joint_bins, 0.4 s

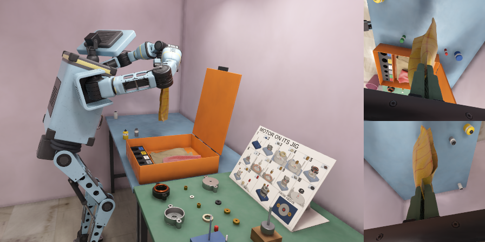R joints 122 31 -73 86 109 -87 -19, 523 -72 435, 9 45 -89, -98 18 -1, 3. L joints 129 13 -83 64 114 -97 -44, 539 26 438, -4 -27 -96, 98 -18 1, 3. Torso joints 462. Base. Camera -232 -1564 642, 49 83 -28, 87 -50 5

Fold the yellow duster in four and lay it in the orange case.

128 127 128 128 128 128 129 5 128 130 128 130 128 128 128 0 128 125 87 101
